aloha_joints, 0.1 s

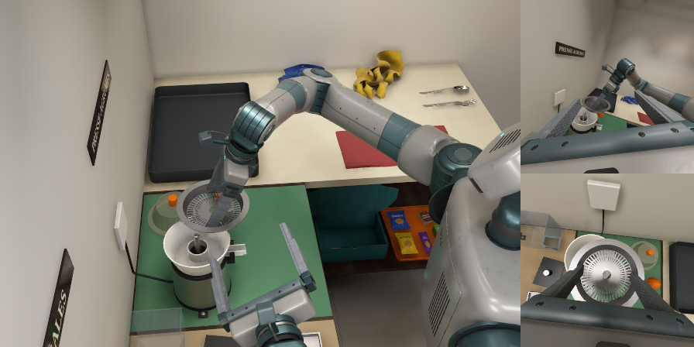R joints 84 48 -65 121 -104 99 59, 600 -225 1031, 38 7 -92, 18 -98 0, 110. L joints 42 11 -1 144 -105 87 31, 475 26 1199, 36 -93 -7, -85 -36 39, 128. Torso joints 662. Camera 386 616 1948, 9 -72 -69, -99 -12 0
[0.734, 0.187, -0.021, 2.510, -1.836, 1.522, 0.543, 1.00, 1.461, 0.830, -1.136, 2.118, -1.807, 1.722, 1.027, 0.86, 0.662]

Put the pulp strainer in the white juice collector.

[0.734, 0.187, -0.021, 2.510, -1.834, 1.522, 0.543, 1.00, 1.476, 0.717, -1.153, 2.028, -1.831, 1.707, 0.971, 0.89, 0.662]
